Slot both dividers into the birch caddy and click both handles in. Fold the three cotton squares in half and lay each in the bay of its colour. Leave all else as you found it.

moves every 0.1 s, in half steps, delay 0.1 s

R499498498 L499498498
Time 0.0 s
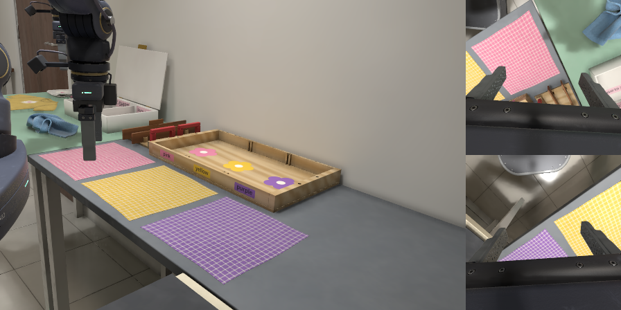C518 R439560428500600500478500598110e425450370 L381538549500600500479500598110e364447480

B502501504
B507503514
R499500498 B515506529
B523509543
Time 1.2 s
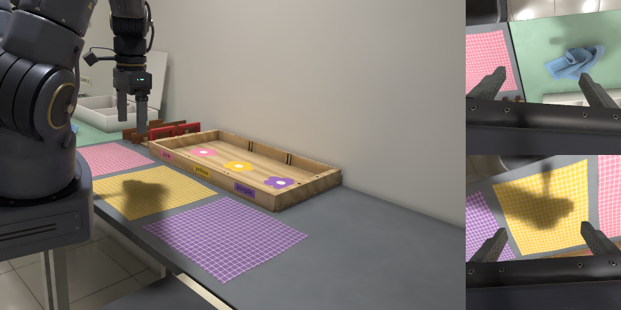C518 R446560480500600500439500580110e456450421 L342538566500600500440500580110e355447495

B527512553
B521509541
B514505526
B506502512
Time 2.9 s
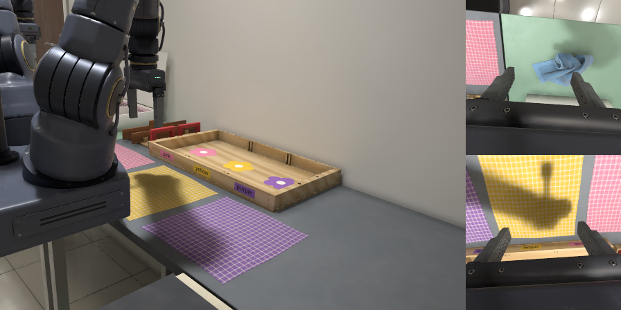C518 R456560483503600503430500571086e466447424 L347543571502600501430500571071e351448502

R578502421505500493460 L610528522503500496460
R579500420503500494472 L612528521504500495472
R580500422503500494500 L610530522
R579502420505500493500 L612530521505500497500
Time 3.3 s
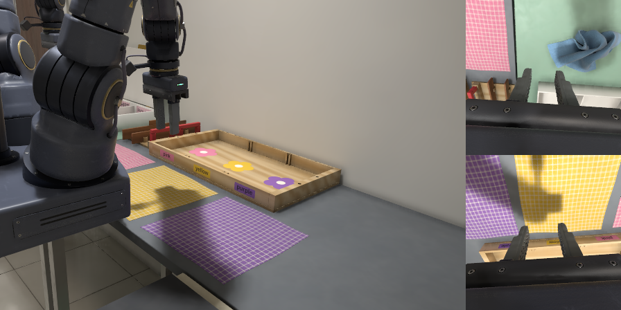C518 R470561470506600507430500571036e467446411 L366548575504600503430500571028e351449507

R578502421506500494500 L610528522
R579500423506500494500 L607528521504500495500
R580500422505500493500 L610530522
R578502421505500493500 L610530522504500495500
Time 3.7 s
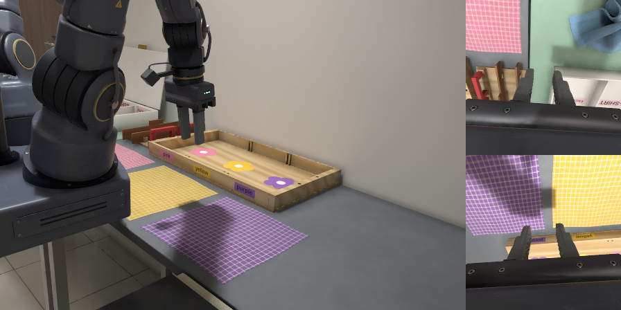C518 R488561452510599511429499571036e465447392 L392555581506600506430500571028e357455522

R579502423503500494500 L610528522504500495500
R578502426 L610528522504500495500
R563502436501500497500 L611530524504500495500
R547502452 L608530523e558542552
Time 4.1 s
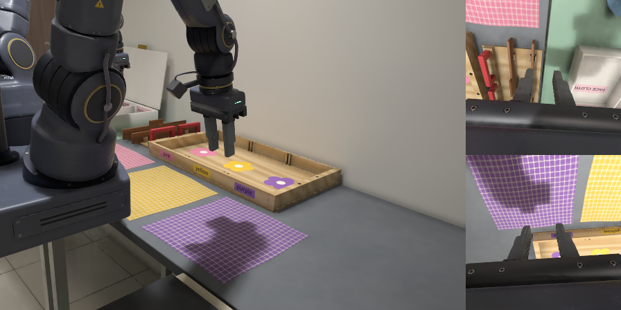C518 R504562437513598514429500571036e462447387 L415562586508599508430500571028e368461534

R524502473 L605534520503500496500
L603542521503500496500
L596556521504500498500
L585564517504500498500
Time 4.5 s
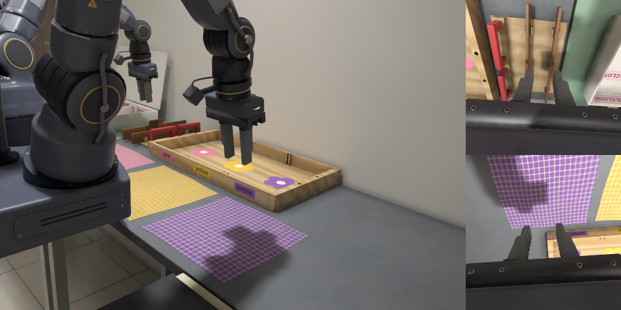C518 R509562432514598514429500571036e461448387 L436570590510599509430500571028e382471543

L564564513
L543552508
L520530503
hold
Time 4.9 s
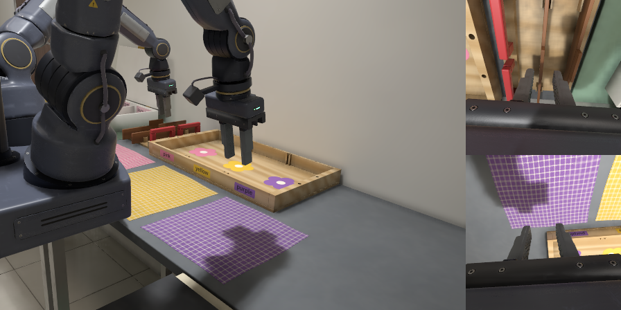C518 R508562432514598514429500571036e461448387 L449582593510599510430500571028e391480548

hold
hold
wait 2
L497498499
L497496499
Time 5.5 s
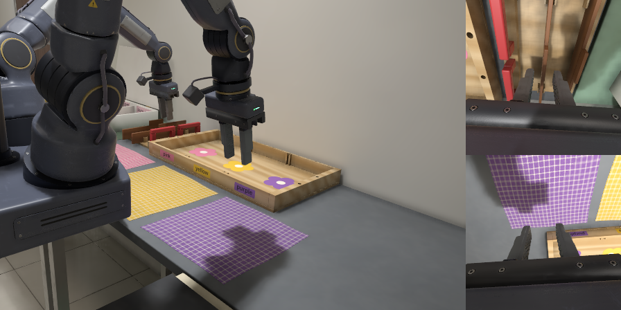C518 R508562432514598514429500571036e461448387 L449582593511599511430500571028e391480548

hold
hold
hold
L499516498
L499532498
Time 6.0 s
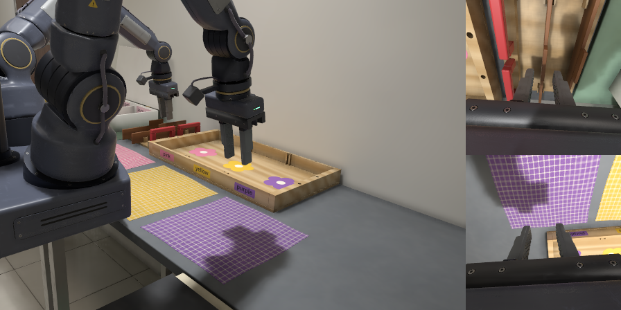C518 R508562432514598514429500571036e462448387 L449583593511599511430500571028e391480548

R497498499 L497544499
L498544501
L497544499
L499538498500500500472
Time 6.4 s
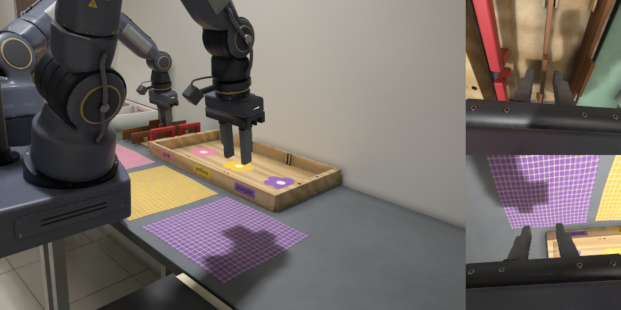C518 R508562432514598514429500571036e461448387 L449592593510599510430500571028e394485550

L499522498
L500508500
L498500501
hold
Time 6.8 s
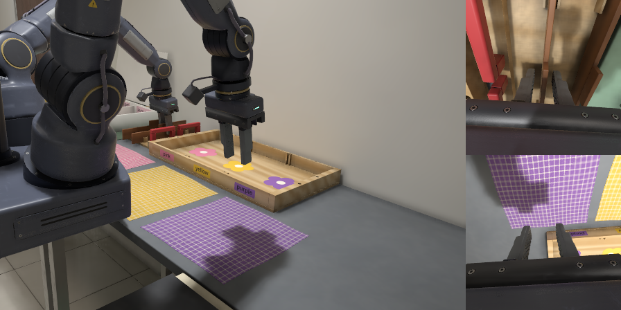C518 R508562432514598514429500571036e461448387 L449596593510599510430500571011e395487551

hold
hold
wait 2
L499474498
L499446498
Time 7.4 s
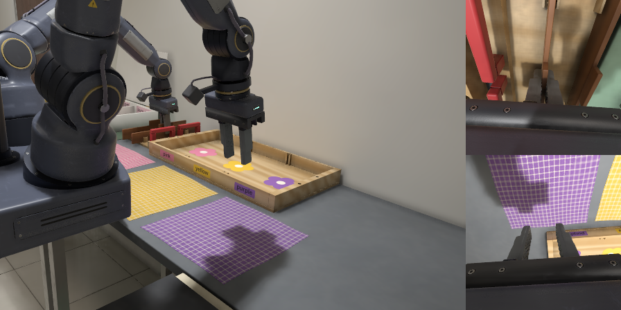C518 R508562432514598514429500571036e461448387 L449596593510599510430500571005e394486551

L501414497
L504402491
L528412471
L551442447501500497500e513470474
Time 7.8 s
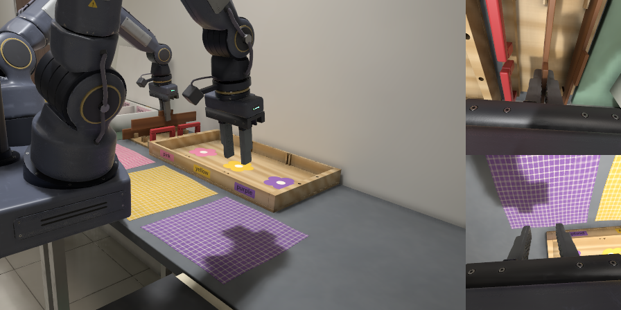C518 R508562432514598514429500571036e461448387 L449581593511599511430500571005e391479547

L571470429e532482476
L575490425e544492476
L580498417e555498475
L578500421502500499500
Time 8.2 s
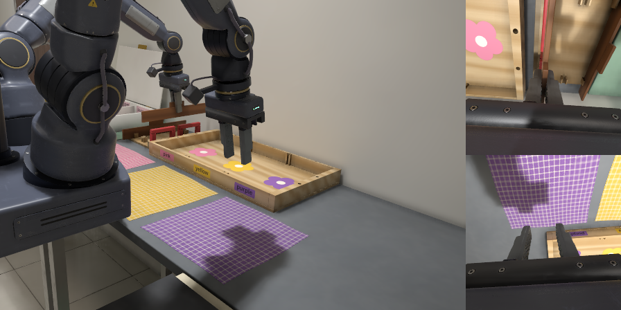C518 R508562432514598514429500571036e461447387 L462573580512599511430500571005e397474542

R499498498 L576498422
L578498421
L578496421501500497500
L579498420
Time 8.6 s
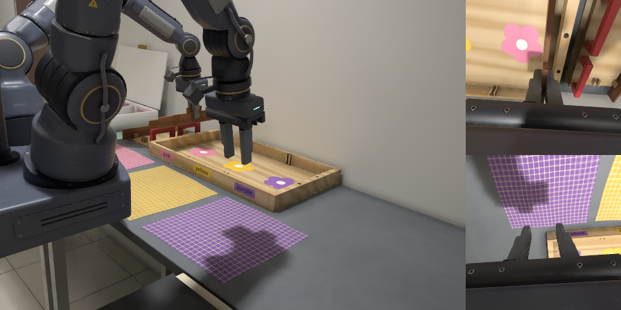C518 R508562432514598514429500571036e461447387 L480573562512599512430500571005e411475534

L576500422
L576498422502502499500
L578498421
L578498421501500497500
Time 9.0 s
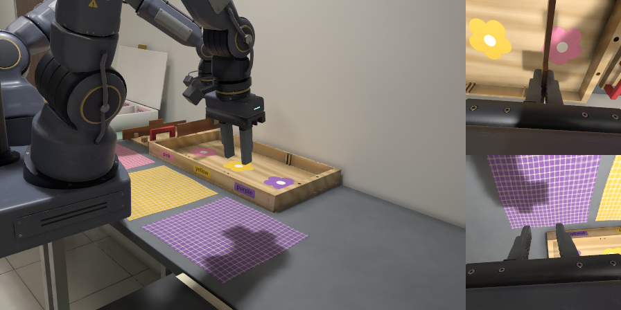C518 R508562432514598514429500571036e461447387 L494574548513598512430500571005e420477528

L576498422501500497500
L578498421e557534455
L578504421e558542452
L572512427501500497500e557548455
